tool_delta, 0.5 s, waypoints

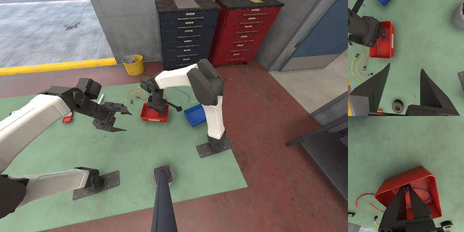R -65 609 433, -14 99 1, -28 -3 -96, 11. L -218 476 291, 36 91 21, -23 30 -93, 75. Camera 634, 0 83 56, 100 0 0

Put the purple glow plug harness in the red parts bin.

R500500502500500500515
